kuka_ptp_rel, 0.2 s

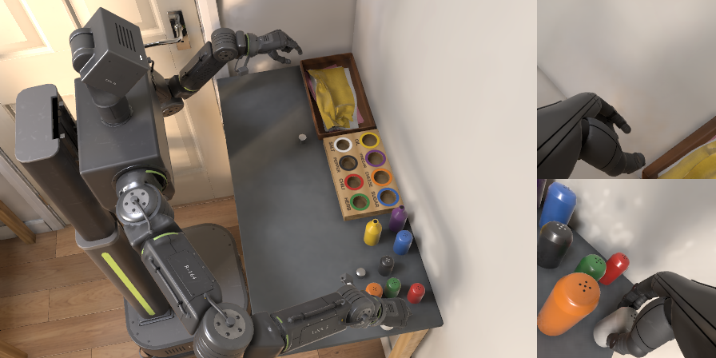R joints 98 74 -124 89 69 -27 34, 547 -462 48, 5 0 -100, 100 -6 5, 29, tips 13 17 105, 20 57 106, 5 59 105, -8 34 48, -18 34 44. L joints 4 23 8 137 19 -66 11, 508 266 197, 62 -2 -79, -79 3 -62, 17, tips 12 -19 105, 13 -61 106, 5 -36 62, -8 -34 55, -18 -33 50. Torso joints 689. Base. Camera 257 -789 1311, 7 52 -85, 97 -23 -6

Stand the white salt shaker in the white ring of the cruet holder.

R: PTP_REL {A1 1.31, A2 0.77, A3 0.46, A4 0.75, A5 1.09, A6 -1.58, A7 -1.42}
R: GRIP(14.0)
L: GRIP(17.4)
